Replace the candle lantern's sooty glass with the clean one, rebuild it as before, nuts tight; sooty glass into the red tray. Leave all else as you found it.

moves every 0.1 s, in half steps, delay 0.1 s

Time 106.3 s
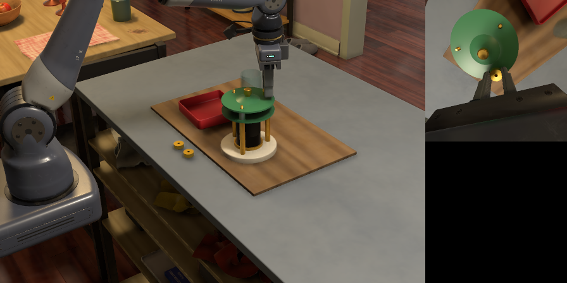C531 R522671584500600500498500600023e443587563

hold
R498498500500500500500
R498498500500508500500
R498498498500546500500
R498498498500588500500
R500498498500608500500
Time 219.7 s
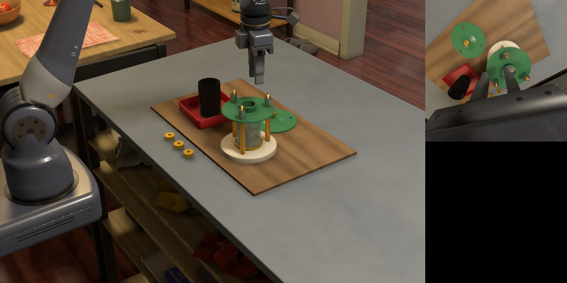C531 R517666593500600500522500403032e440585566

R537552573502496500500
R531568560502496498500
R526580549502496498500
R515580532502496500500
R509576517500496500500
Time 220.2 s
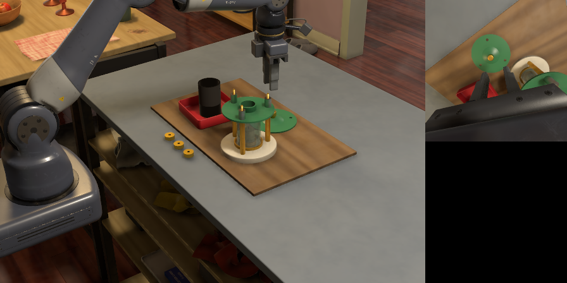C531 R526683612500600500526500403032e453600578

R503558508
R500538502
R498516498
hold
hold
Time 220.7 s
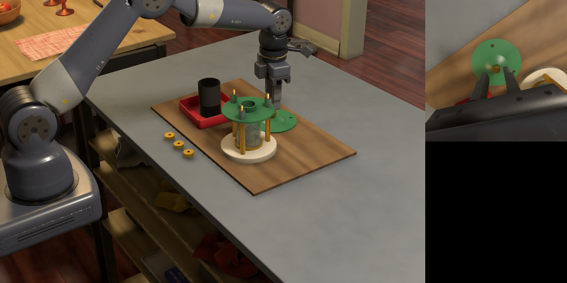C531 R528696615500600499528499404032e457606581

R500498498
hold
R498506498
R498520498
R498530498502498500500
R500528498
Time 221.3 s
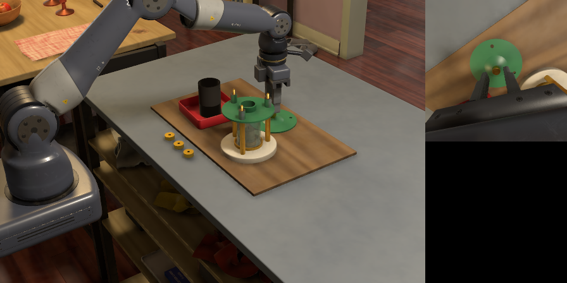C531 R527699615500600500528500404032e457607581

R500518498
R500508498
hold
R498498498
hold
R498498500500500500468
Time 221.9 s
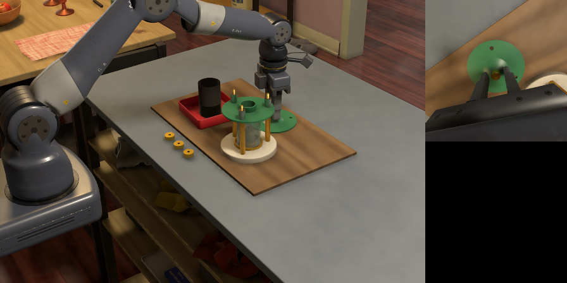C531 R528703614500600500528500404032e458608581

hold
hold
hold
hold
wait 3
R500472498
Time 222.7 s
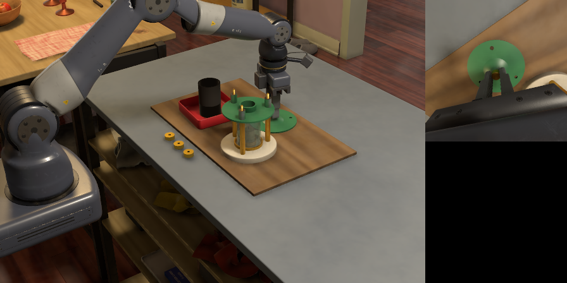C531 R527703614500600500528500404017e458608581

R498442498
R497412496
R495396493
R494390487
R489390481
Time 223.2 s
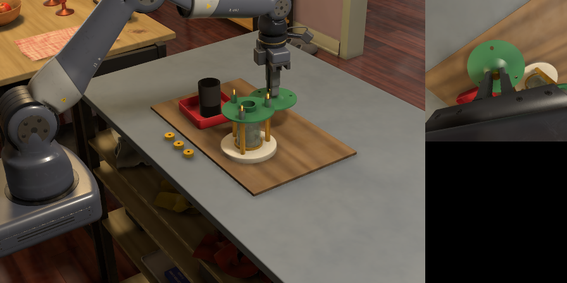C531 R527684614500600500529500404017e454602579

R484396472
R478400461
R469416444
R459436427
R451470414
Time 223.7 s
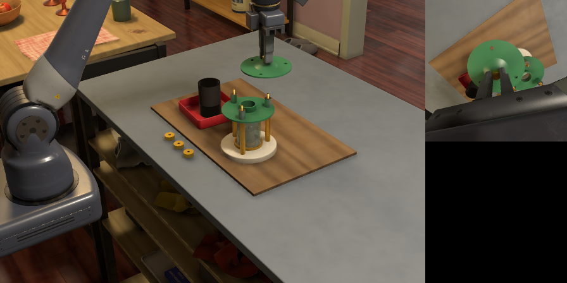C531 R522660605500600500529500404017e445591572

R450502410
R456526422
R464536437
R478534463
R492526485
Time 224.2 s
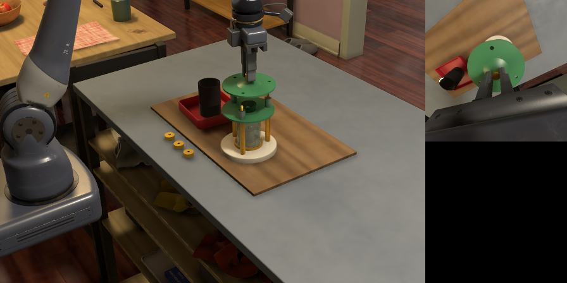C531 R510662583500600500528500404017e432580561

R497512496
hold
hold
hold
R500500500500498500500
R500504500
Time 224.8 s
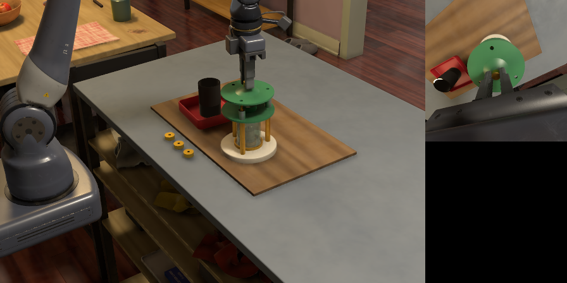C531 R510665582500600500528500404017e432580561

R500508500
R500508498
R500508498
R498508498
R498508500
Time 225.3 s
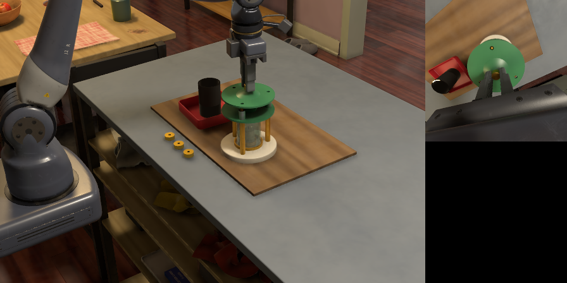C531 R510667582500600500529500404017e433581561

R498508500
R500508498
R500508498
R498506498
hold
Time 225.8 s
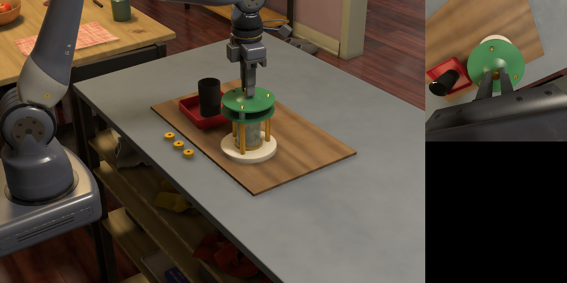C531 R510670582500600500529500404017e434581561

hold
R500498498
hold
hold
R498498500
R498498500500500500519
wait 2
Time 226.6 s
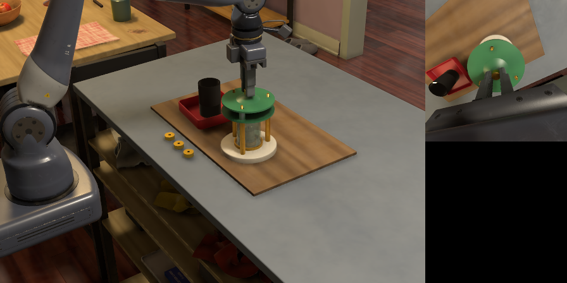C531 R510670582500600500529500404021e434581561

hold
hold
hold
R498492498
R498470498500498500500
R486452504500496500500
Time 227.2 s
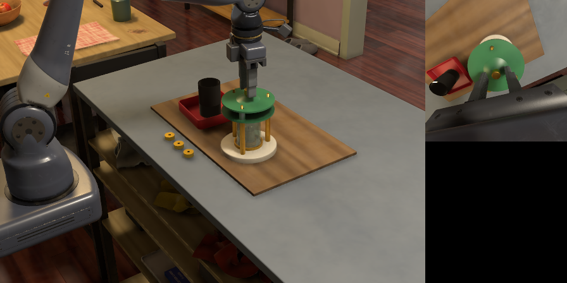C531 R510668582500600500529500404036e434581561

R458454515500492498500
R429474525500488498500
R414512531500486500500
R412546534500484502500
R416562531500484502500
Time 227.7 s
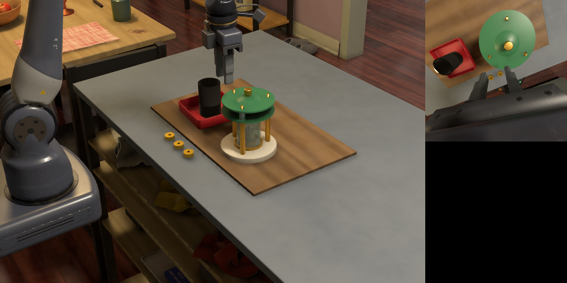C531 R494664588501600500539500408036e422576560

R418568531500486500500
R422572530500486500500
R425576528500484500500
R427576527502484500500
R431578525502486502500
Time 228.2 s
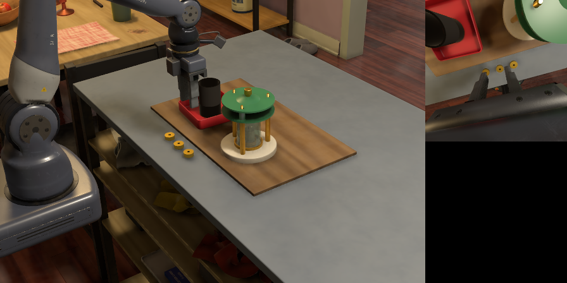C531 R473684596501600499552499414036e415574562

R440576521500488502500
R456566517500490500500
R475548510500492500500
R490530501
R498514498
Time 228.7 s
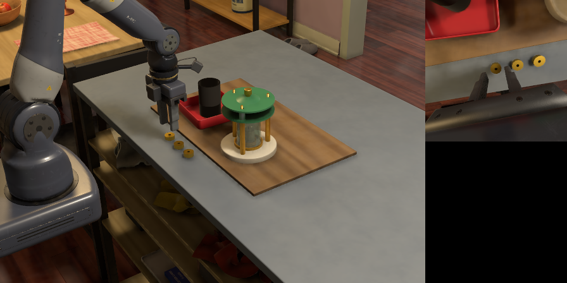C531 R461701601500600499560499420036e418576569

hold
hold
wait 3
R502498498
hold
hold
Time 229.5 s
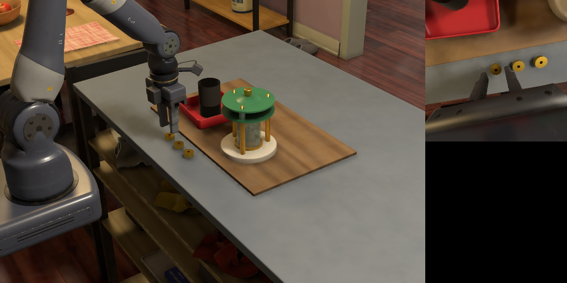C531 R461702601500600500559500420036e419577570

R500500500
hold
R500506498
R498518498
R498528498
R498528498502500500500
R498520498
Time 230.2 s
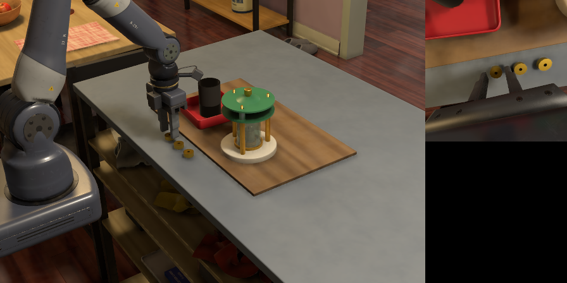C531 R461706601500600500560500420036e421578572

hold
hold
hold
R500500500500500500464
hold
hold
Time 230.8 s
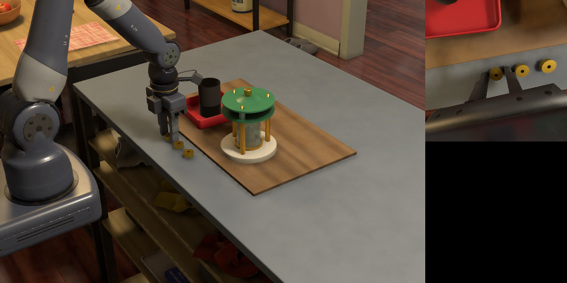C531 R461708601500600500559500420032e423579573

R500498498
hold
hold
R502476498500496500500
R504450497500490500500
R513432494500480500500
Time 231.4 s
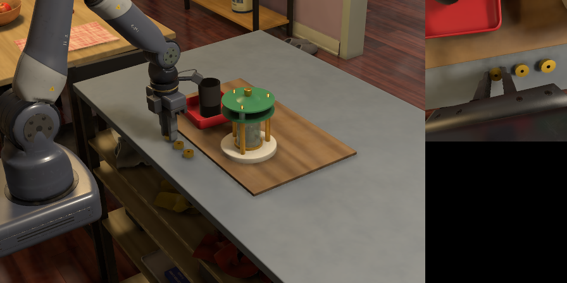C531 R461706601500600500560500420023e422578572

R525424490500470500500
R539424488500466500500
R546430485498466500500
R554436484498464500500
R558442483500464500500
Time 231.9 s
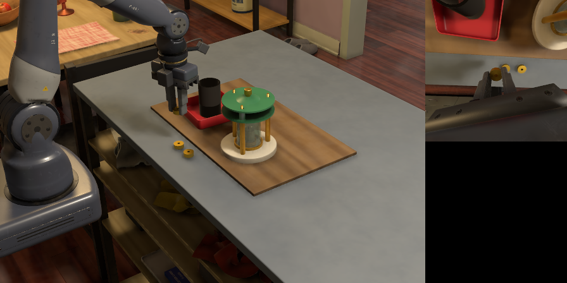C531 R469687599500600500579500439023e414574564

R562446481500466500500
R566448480500466500500
R568452480498464500500
R570454481498464500500
R572458481500466500500
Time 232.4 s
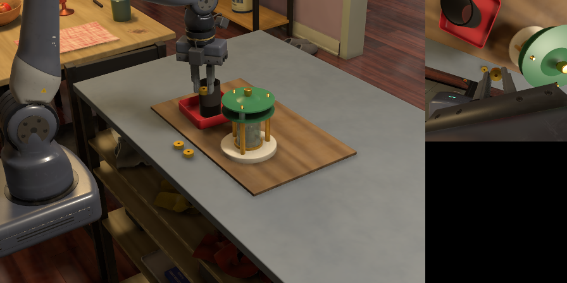C531 R484674594500600500594500465023e418575562

R574462479500466500500
R573466477500464500500
R576472478500464498500
R578480478500466498500
R576490478500466500500
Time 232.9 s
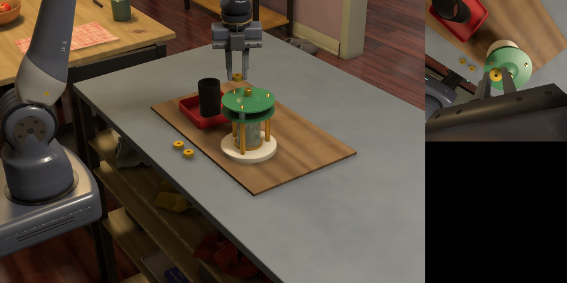C531 R506663589500600500600500502023e430579562

R564510480500468500500
R548528485500472500500
R525532492500482498500
R508524497
R498512498500498500500
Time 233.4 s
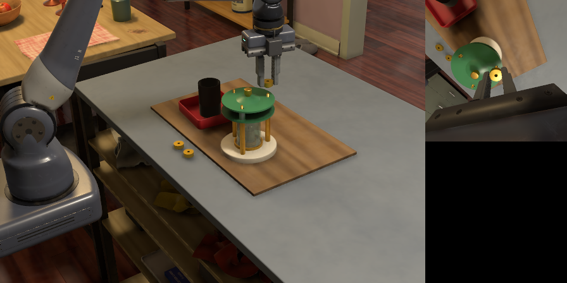C531 R522667584499600500596501528023e443587563

hold
hold
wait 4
R496498501
hold
hold
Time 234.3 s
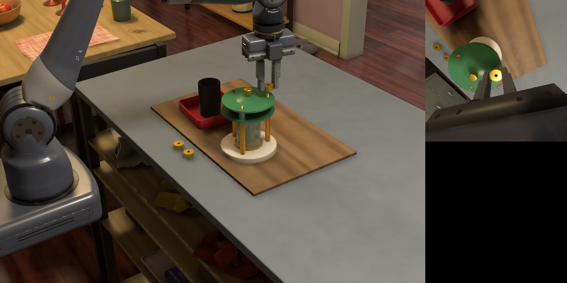C531 R522668584499600500596501529023e443587563

hold
R500502498
R500506498
R500510498
R498510498
R498510498
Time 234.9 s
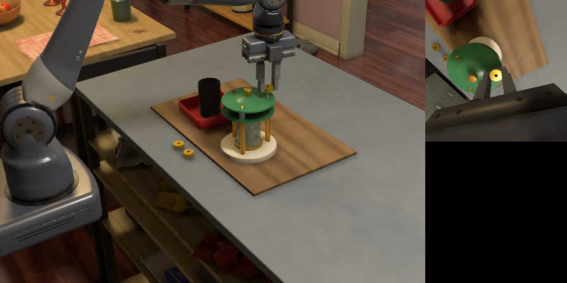C531 R522669585499600500596501529023e444587563

R498508498502500498500
R498506498
hold
R498498498
hold
hold
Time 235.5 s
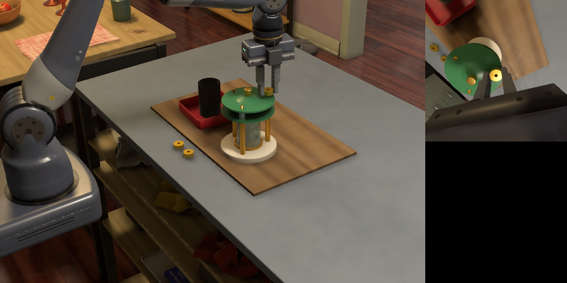C531 R522671584500600500596500529023e443587563

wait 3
R498498498500546500500
R498498498500590500500
R498498498500606500500
R500498498500608500500
R500498498500610498500
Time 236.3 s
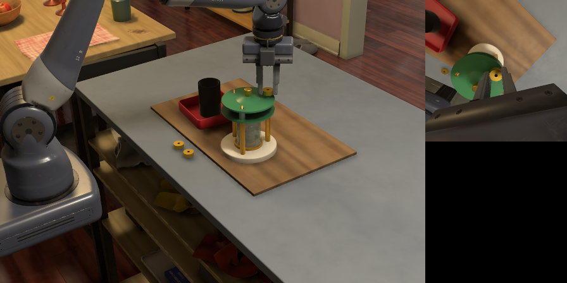C531 R522671584500600500597500476023e443587563

R500498498500610498500
R500498498500608498500
R500498498500610498500
R500500498500610498500
R500500498500610498500
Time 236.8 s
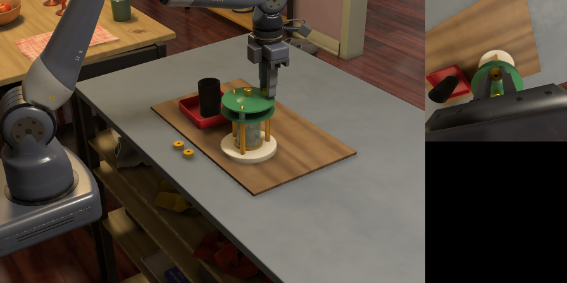C531 R522671584500600500530500405023e444587563

R500500498500610498500
R500500498500610498500
R500500498500610498500
R500500498500608498500
R500500498500610498500
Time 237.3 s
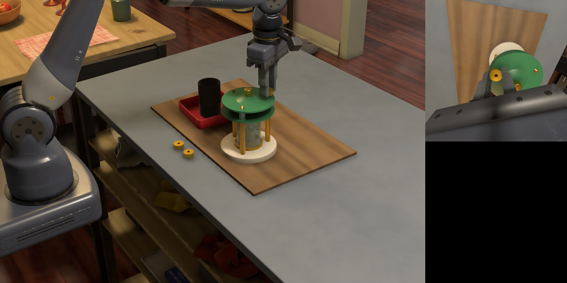C531 R522671584500600500442500418023e444587563

R500500498500610498500
R500500498500610498500
R500500498500608498500
R500500498500608498500
R500500498500608498500
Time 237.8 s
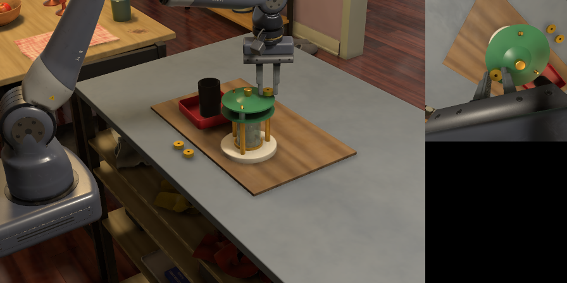C531 R522671584500600500401500517023e444588563

R498500498500610498500
R498500498500602498500
R498500498500564500500
hold
hold
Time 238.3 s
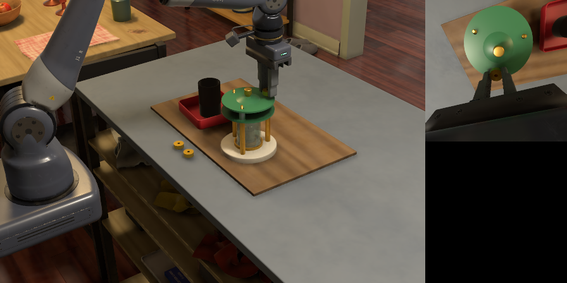C531 R522671584500600500450499587023e444588563

R498500498498500500500
hold
hold
R498500498500500500510
R498500498500500500509
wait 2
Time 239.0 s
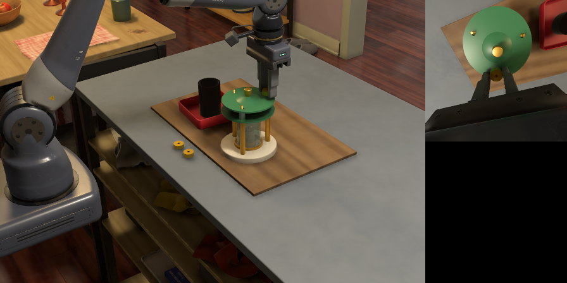C531 R521672584500600500452500588032e444588563

R500498500500492500500
R500498500500454500500
R500498498500412500500
R498498498500392500500
R498498498500388500500
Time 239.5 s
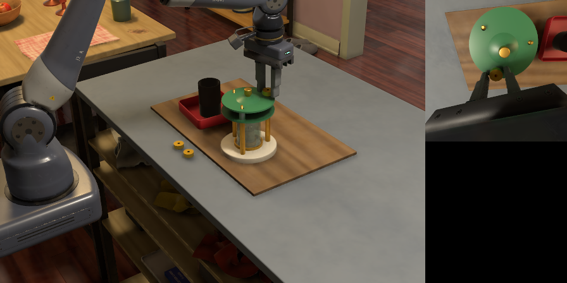C531 R522672584500600500425500567032e444588563

R498498498500388500500
R500498498500388500500
R500498500500388500500
R498498500500388500500
R498498498500388502500
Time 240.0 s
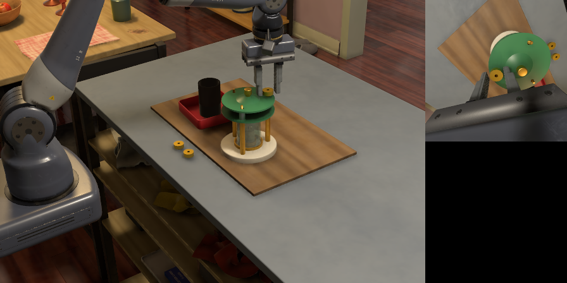C531 R522671584500600500402500479032e443587563

R498498498500388502500
R500500498500388500500
R498498498500388500500
R498498498500388500500
R498498500500388500500
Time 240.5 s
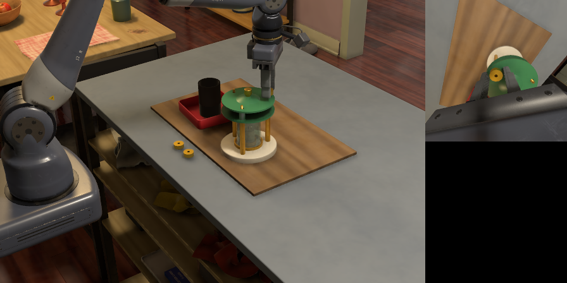C531 R522671584500600500479500402032e443587563

R498500500500388500500
R500500500500388502500
R500498498498388502500
R498498498500388500500
R498498498500388500500
